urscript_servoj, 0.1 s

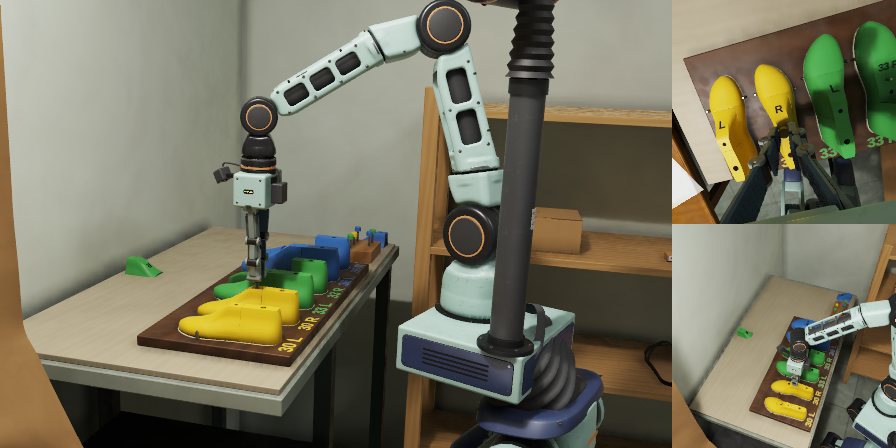R joints 8 12 43 114 -10 57 19, 380 202 127, 1 0 -100, 35 -94 1, 14. Torso joints 243. Base. Camera -472 1195 507, 55 -81 -22, -82 -57 3
servoj([0.1421, 0.2105, 0.7500, 1.9849, -0.1799, 1.0035, 0.3368])
rq_move(229)
set_torso([0.243])
set_base([0.000, 0.000, 0.0000])

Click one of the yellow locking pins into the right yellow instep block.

servoj([0.1306, 0.2402, 0.7409, 2.0055, -0.2006, 0.9646, 0.3550])
rq_move(255)
